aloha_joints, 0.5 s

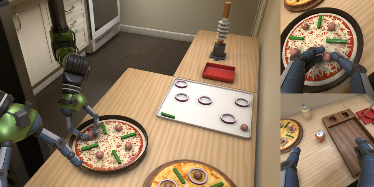R joints 43 9 137 50 -110 87, 472 -453 1026, 58 -35 -74, -42 -90 10, 126, tips 0 -75 146, 12 74 147, -12 74 147. L joints -49 -9 119 26 -74 77, 382 -136 833, 62 -31 -72, -65 -72 -25, 16, tips 0 18 145, 12 -14 146, -12 -17 147. Torso joints 561. Base. Camera 741 -688 1439, -26 78 -57, 95 32 0
[-0.849, -0.152, 2.081, 0.448, -1.286, 1.349, 0.13, 0.000, 0.018, 0.145, 0.012, -0.014, 0.146, -0.012, -0.017, 0.147, 0.754, 0.151, 2.391, 0.870, -1.927, 1.522, 1.00, 0.000, -0.075, 0.146, 0.012, 0.074, 0.147, -0.012, 0.074, 0.147, 0.561, 0.000, 0.000, 0.000]

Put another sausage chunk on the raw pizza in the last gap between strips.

[-0.844, -0.140, 2.124, 0.445, -1.338, 1.370, 0.22, 0.000, 0.023, 0.145, 0.012, -0.022, 0.146, -0.012, -0.022, 0.147, 0.754, 0.151, 2.391, 0.870, -1.927, 1.522, 1.00, 0.000, -0.075, 0.146, 0.012, 0.074, 0.147, -0.012, 0.074, 0.147, 0.561, 0.000, 0.000, 0.000]
